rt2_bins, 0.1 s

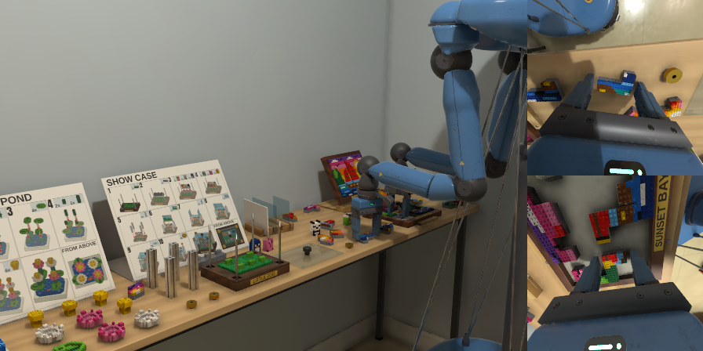R 379 -16 30, 0 0 -100, -100 -1 0, 53. L 319 260 24, 0 0 -100, 26 97 0, 73. Base. Camera -747 1731 603, 71 -67 -21, -69 -73 0

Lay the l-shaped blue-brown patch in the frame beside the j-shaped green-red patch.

0 128 128 128 128 128 128 112 128 128 128 128 128 128 118 128 128 128
